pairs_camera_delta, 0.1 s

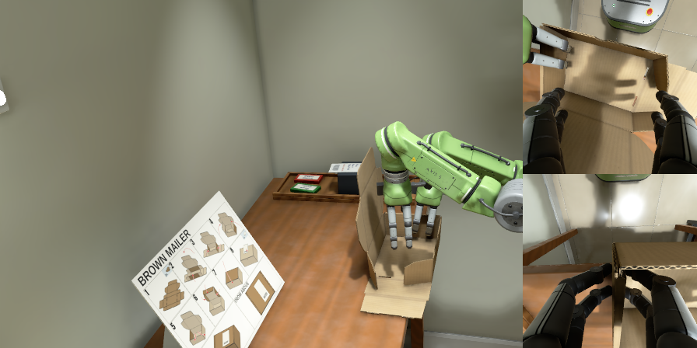R 462 154 1679, -5 90 44, -34 40 -85, 6, tips 19 -2 144, 18 19 145, -18 18 145, -18 -2 144. L 356 133 1512, 17 83 52, -11 54 -83, 126, tips 18 74 146, 18 -73 147, -18 -73 147, -18 74 147. Base. Camera 1638, -12 -92 -38

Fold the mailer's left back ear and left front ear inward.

R: position x=+0 y=+0 z=+0 rotation rx=+0.1 ry=+0.0 rz=+0.1 grip=-6 thumb thumb_x=+0 thumb_y=-3 thumb_z=+1 index index_x=-1 index_y=-2 index_z=+0 middle middle_x=-1 middle_y=-7 middle_z=-2 ring ring_x=-1 ring_y=+4 ring_z=-2 | L: position x=+1 y=+0 z=+0 rotation rx=-0.2 ry=+0.1 rz=-0.1 thumb thumb_x=+0 thumb_y=+0 thumb_z=+0 index index_x=+0 index_y=+0 index_z=+0 middle middle_x=+0 middle_y=+0 middle_z=+0 ring ring_x=+0 ring_y=+0 ring_z=+0 | base forward=+0 left=+0 turn_left=+0.0
